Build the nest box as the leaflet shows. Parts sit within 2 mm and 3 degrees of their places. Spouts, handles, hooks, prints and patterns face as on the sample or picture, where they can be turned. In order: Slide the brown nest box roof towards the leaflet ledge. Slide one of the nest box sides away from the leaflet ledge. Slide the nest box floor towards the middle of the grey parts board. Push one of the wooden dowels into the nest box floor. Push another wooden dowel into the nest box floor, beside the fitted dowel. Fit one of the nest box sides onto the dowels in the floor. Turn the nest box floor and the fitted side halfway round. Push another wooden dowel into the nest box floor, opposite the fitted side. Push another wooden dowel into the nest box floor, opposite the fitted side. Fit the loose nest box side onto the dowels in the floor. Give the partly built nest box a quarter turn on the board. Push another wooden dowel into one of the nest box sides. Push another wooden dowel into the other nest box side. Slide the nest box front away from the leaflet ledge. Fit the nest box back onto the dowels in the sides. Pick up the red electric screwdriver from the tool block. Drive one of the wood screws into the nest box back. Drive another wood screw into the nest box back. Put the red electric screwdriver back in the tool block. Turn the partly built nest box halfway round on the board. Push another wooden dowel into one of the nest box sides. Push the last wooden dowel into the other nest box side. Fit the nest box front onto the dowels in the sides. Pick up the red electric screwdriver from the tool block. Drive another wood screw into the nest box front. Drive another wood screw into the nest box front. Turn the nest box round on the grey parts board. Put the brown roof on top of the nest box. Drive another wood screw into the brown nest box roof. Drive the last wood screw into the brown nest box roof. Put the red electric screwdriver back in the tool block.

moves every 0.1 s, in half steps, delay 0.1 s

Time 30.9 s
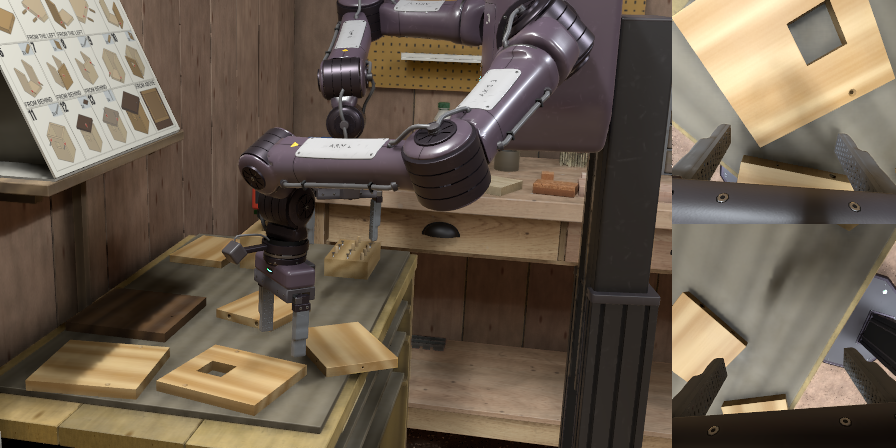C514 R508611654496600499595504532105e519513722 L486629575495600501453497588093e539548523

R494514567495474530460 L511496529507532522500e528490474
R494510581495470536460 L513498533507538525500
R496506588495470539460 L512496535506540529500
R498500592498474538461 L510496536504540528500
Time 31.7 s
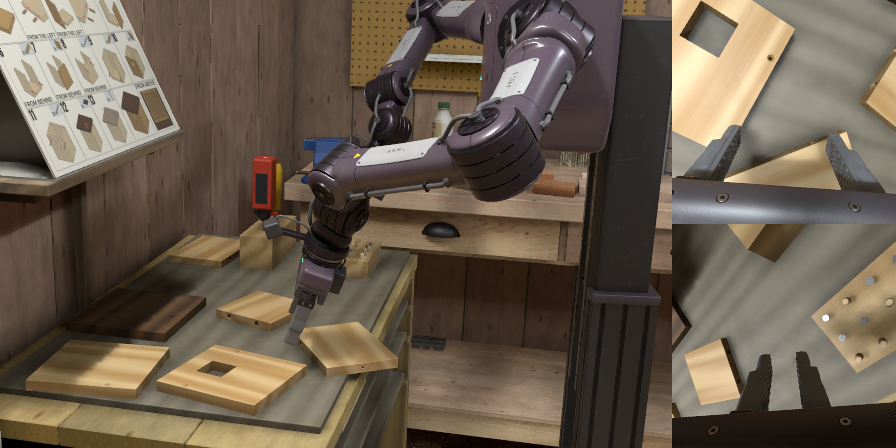C514 R506613688452587490566543561023e557514759 L489628589466592518507484598080e552543514

R503504583520488532500 L504492528500536518500
R505508585526488531500 L504492531500540518500
R506514580531484531500 L505490534498544517500
R508518572536482532500 L502488534497546516500
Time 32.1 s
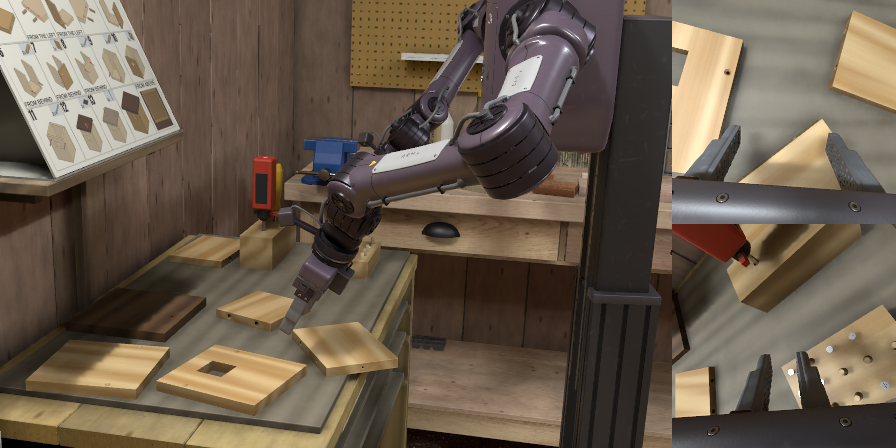C514 R507615709432573500547544576023e588518765 L490626596460587529541489590080e554542512

R513516560537480531500e484518497 L500488533495548514500
R515514549537480531500e477528496 L500488533495548512500
R520510537536478529500e473536494 L503488530496548507500
R529508531537478531500e476542494 L501490525495550503500
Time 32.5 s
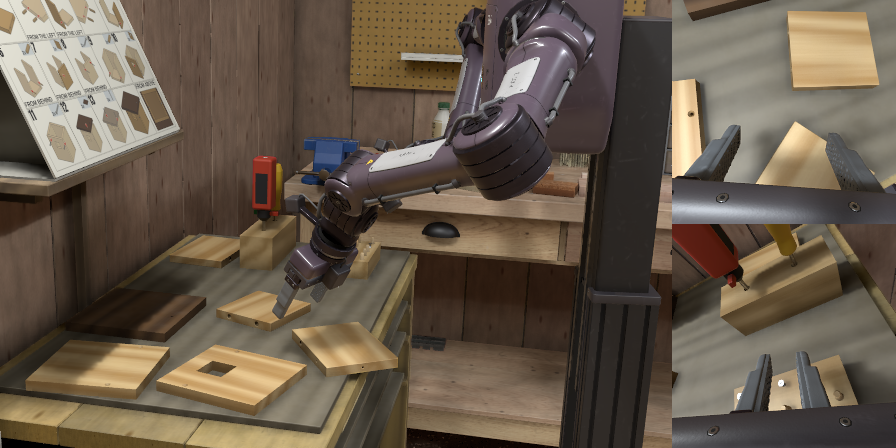C514 R510618719419559505529532590023e586521765 L490624603464585539568496573080e553542513

R531504525536478529500e481546491 L501494523494550500500
R531504520534478528500e490546491 L500496521494550497500
R523506516531480525500e494546489 L498500517496550496500
R519512512525484520500e497542489 L496504513497548495500
